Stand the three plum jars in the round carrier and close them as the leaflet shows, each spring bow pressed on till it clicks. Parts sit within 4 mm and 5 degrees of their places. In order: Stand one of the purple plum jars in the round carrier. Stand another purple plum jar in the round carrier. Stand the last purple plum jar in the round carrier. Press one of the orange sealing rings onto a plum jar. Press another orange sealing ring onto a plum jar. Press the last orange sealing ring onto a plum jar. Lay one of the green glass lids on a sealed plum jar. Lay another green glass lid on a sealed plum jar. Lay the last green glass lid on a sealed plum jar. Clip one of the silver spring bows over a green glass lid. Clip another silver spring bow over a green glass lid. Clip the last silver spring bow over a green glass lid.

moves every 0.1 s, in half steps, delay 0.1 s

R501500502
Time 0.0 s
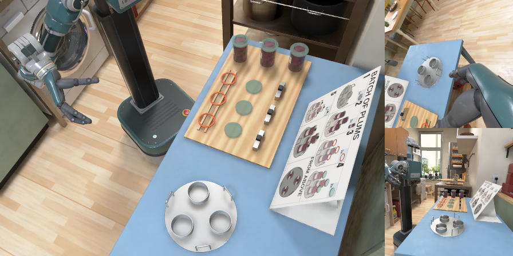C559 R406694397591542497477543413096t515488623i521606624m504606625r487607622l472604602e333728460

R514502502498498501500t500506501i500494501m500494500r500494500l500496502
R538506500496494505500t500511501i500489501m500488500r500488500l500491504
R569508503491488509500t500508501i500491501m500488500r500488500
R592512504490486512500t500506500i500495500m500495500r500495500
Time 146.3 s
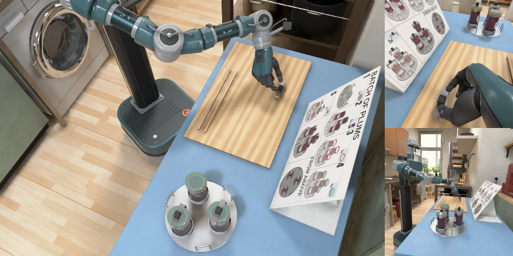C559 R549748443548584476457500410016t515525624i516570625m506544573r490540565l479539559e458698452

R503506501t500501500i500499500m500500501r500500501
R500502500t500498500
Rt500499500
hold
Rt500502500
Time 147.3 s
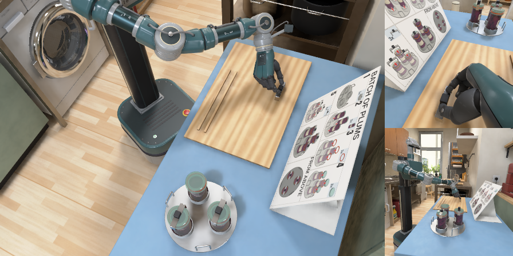C559 R550750442549584477457500410012t515528624i515567625m506543574r490540566l479539559e459698453

Rt500503500i500496500
Rt500503500i500496500
Rt500503500i500496500
Rt500503500i501496500
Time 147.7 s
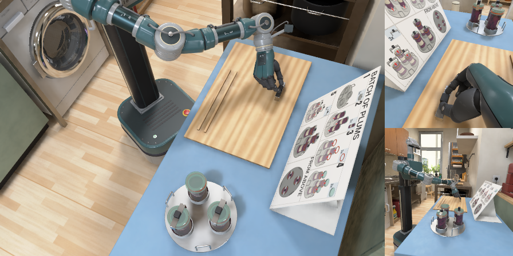C559 R550750442549584477457500410007t515531624i515563625m506543574r490540566l479539559e459698453

Rt500502499i500497499
Rt500508497i501491497m500500498r500500498l500500498
Rt501515495i502486495m500500497r500500497l501500497
Rt502516495i503485495m500500497
R496494502m500500497r500500497l501501497
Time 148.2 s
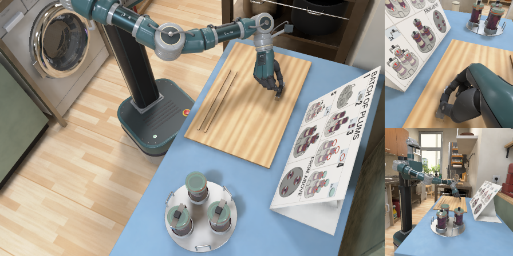C559 R550750442549584477457500410004t515533624i515561625m506544572r490540565l479539558e459698453

R496478500t502515495m500500497r500500497
R493460495m500500497l500500498
R478442475m500500497r500500497l500500498
R461432455e469474428
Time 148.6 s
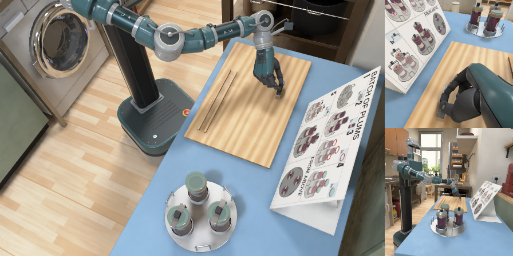C559 R549746442549584476457500410004t515533624i517561625m506544569r490540561l479540555e459697452

R444434436m500500497r500500497l500501498e455474413
R438442428e446478413
R434452424m500500497r499501498l500501498e440484419
R433456422e435484423
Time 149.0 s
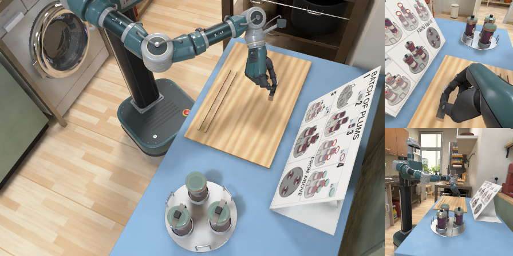C559 R540733430549584476457500410004t515533624i517561625m506544566r491540558l479540553e450692435

R433460422e432484429
R432464420m500501498r500501499l500501499e430482435
R432466420
R431468419
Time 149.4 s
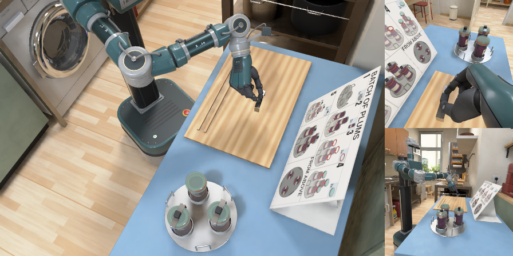C559 R526725414549584477457500410004t515533624i517561625m506544563r490541557l478541551e436689420

R431472419t503515495r500502499
R431474419e419486456
R432476420e419480461
R432478420e420482467
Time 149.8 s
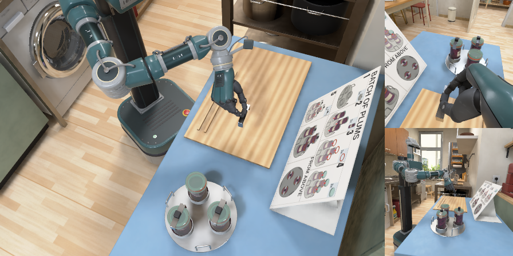C559 R512719397549584477457500410004t516533624i517561625m506545562r490543556l478542551e420687410

R429480420e418486473
R428482418e418486477
R428484418e421488482
R431488419e424492488
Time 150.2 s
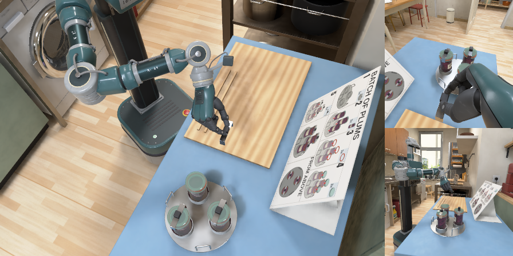C559 R498716380548584477457500410004t516533624i517561625m506545562r490543556l478542551e403683404

R431494419e424496492
R430500417e426496496
R432510420e432498499
R436520429e445502502
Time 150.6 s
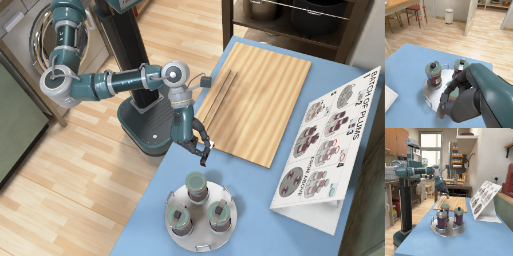C559 R483714363548584477457500410004t516533624i517561625m506545562r490543556l478542551e388682402

R456530451e463508503
R474534471
R491524491
R497508499
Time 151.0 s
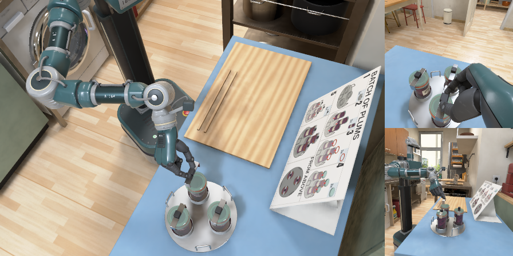C559 R474720351548584477457500410004t516533624i517561625m506545562r490543556l478542551e380683403

R499498503499500498500
hold
hold
hold
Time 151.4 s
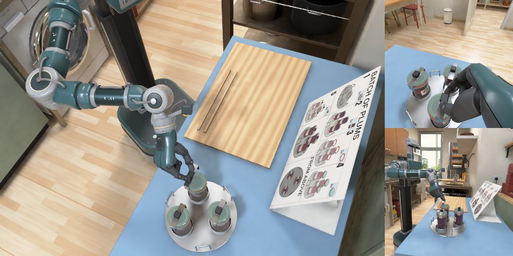C559 R473722351549584477457500410004t516533624i517561625m506545562r490543556l478542551e379683403

R502498504
R503498505
R505496504
hold
R502498504
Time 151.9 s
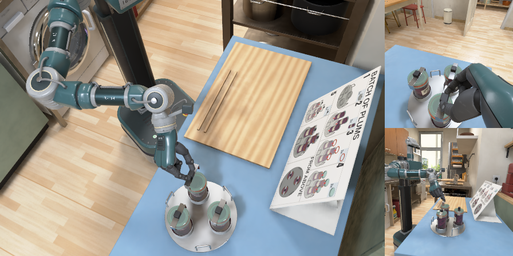C559 R474721351549584477457500410004t516533624i517561625m506545562r490543556l478542551e379683403

hold
hold
R505506502500504500500
R509516500500506500500
R509528500
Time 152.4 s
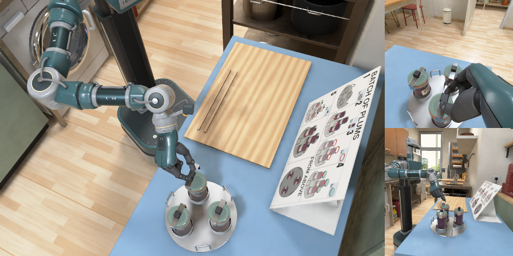C559 R474722351549584476456500410004t516533624i517561625m506545562r490543556l478542551e380684403

R504532500500502500500
R501526502500502500500
R502518504t503515495
hold
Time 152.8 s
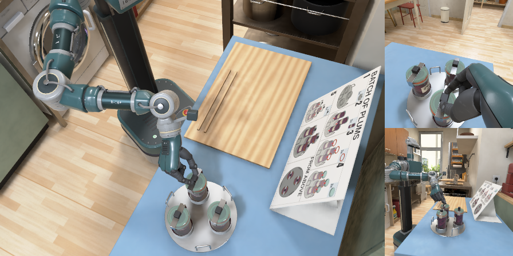C559 R475728350548584475454500411004t516533624i517561625m506545562r490543556l478542551e382686403

hold
R499500503
hold
hold
R499506503
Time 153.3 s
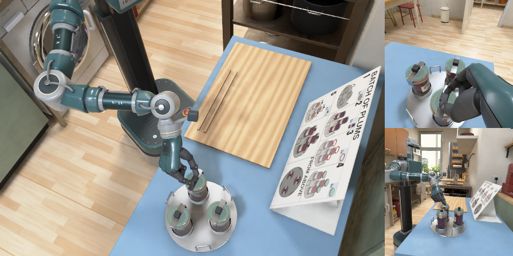C559 R475729350548584475454500411004t517533624i517561625m506545562r490543556l478542551e382687404

R499510503
R499516503
R499520503
R499524503
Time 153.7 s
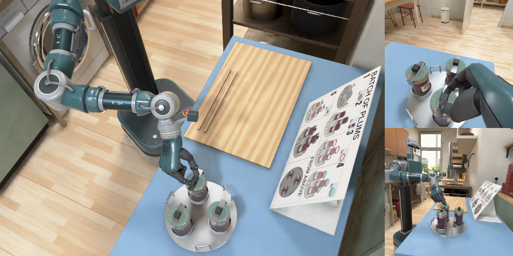C559 R475729350549584475454500411004t518533624i517561625m506545562r490543556l478542551e382687404

R499528503
R499530503
Rt498515495
hold
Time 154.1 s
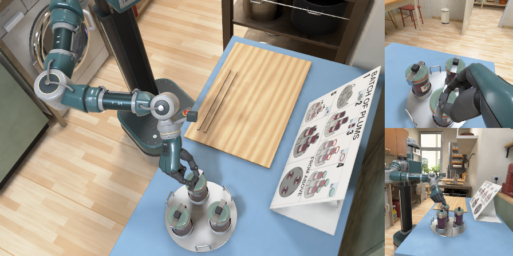C559 R475730350549583474454499411004t519533624i517560625m506545562r490543556l478542551e382688404

hold
R500518504t498512496i500488496e502496499
R500508504t498510497i500491497
R502502504t498509498i500492498
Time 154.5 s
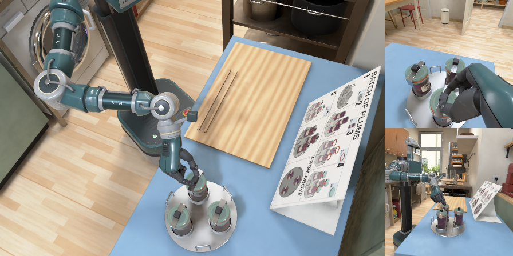C559 R475730350549583474454499411004t518533624i517560625m506545562r490543556l478542551e382688404

R500496504t499508498i500493498
R498494505t499507498i500494498
Rt499506498m500500501
Ri501494498
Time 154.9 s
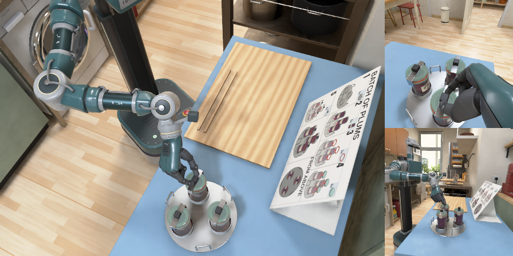C559 R475729350548584475454500411005t517533624i516561625m506545562r490543556l478542551e382687403

Rt500506499r500500501l500500501
Rm500500501
Rt500505499r500499501
Rm500500501l501499501
R499500503
Ri500494499m500500501r500500501
hold
Rm500500501
hold
R499498503
R499496503
hold
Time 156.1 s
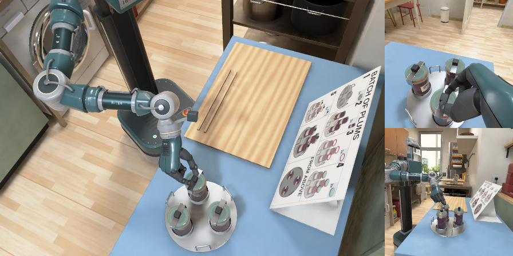C559 R475729350548584475454500411005t516532624i515561625m507545564r490542558l479541552e382686403

hold
R501494502
hold
hold
hold
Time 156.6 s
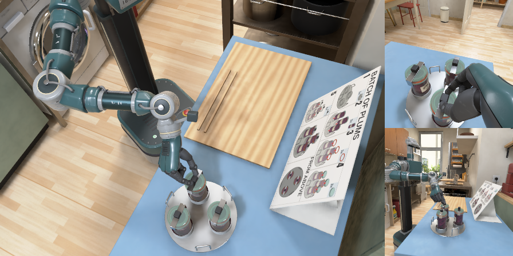C559 R475729350548584476454500411005t516532624i515562625m507545565r490542558l479541552e382686403

R500498504t501504499i501496499
R500500504t500501500i500499500
Rt500499500i500501500
Rt500499500
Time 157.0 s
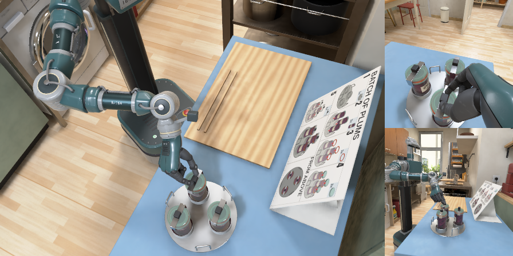C559 R475729350548584475454500411006t516532624i515562626m507545565r490542558l479541552e382686403

Rt500498500i500502500
Rt500497500i500503500
Rt500494500i500506500m500500501r500499501l500500501
Rt500493500i500507500m500500502r500500502
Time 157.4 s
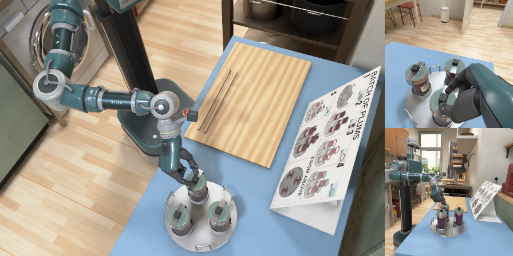C559 R475729350548584475454500411010t516529624i515565626m507545565r490542558l479541552e382686403

Rm500497505r500500502l501497503
R499498503t499498500i499501500m500499506r500497504l500498505
R499492503t499495500i499505500m500500506r500497504
R499486503t500489500i500510500m500501505r500498504
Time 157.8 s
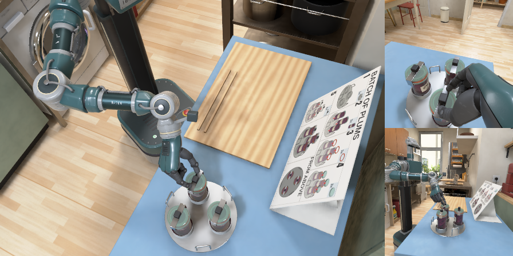C559 R475729350548584475454500411018t516523624i515571626m507543569r490541560l479539555e382686403

R500474504t500484500i500515500m500500502l501500502
R501466506t500482500i500517500m500500502
R497454511t500485500i500515500r500501501
R490446519r500501501
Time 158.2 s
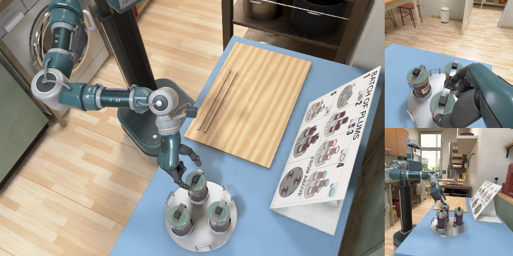C559 R475724351548584475454500411044t515506625i515588626m507543574r490539564l479539559e382685403

R482440530r500501501e476472497
R476440540
R474440545
R475446542
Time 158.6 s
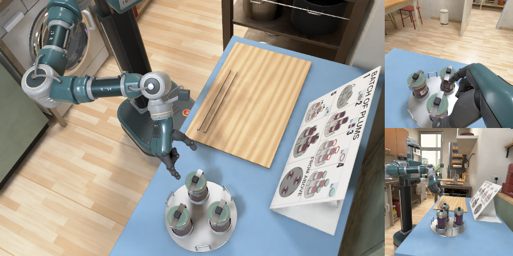C559 R471712356548584475454500411054t515499624i515594626m507544574r490540565l479539559e378680403

R479456538
R483462532
R486470525
R490478519
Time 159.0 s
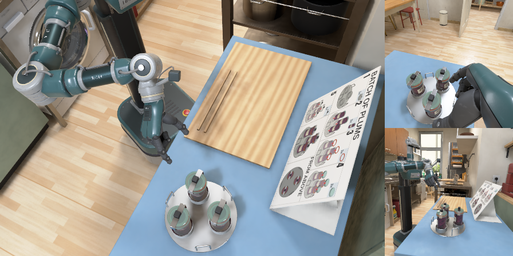C559 R466703363548584475454500411054t515499624i515594626m507544574r490540566l479539559e373677403

hold
hold
hold
hold
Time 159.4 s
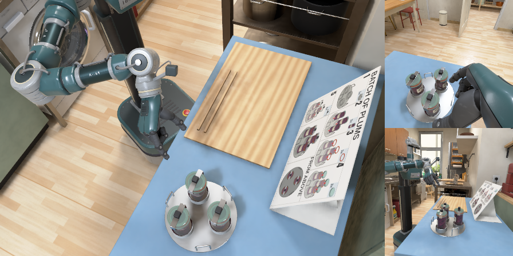C559 R465701365548584475454500411054t515499624i515594626m507544574r490540566l479539559e372676403

hold
hold
hold
hold
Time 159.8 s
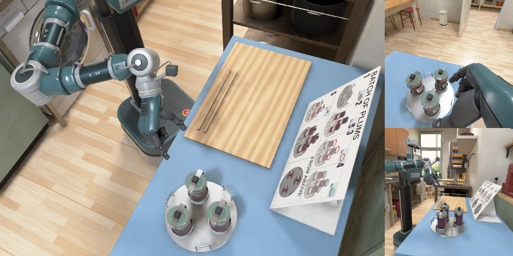C559 R466702365548584475454500411054t515499624i515594626m507544574r490540566l479539559e372676403

hold
hold
hold
hold
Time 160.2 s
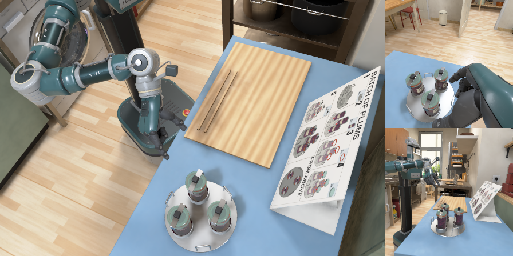C559 R466702365548584475454500411054t515499624i515594626m507544574r490540566l479539559e372676403

done
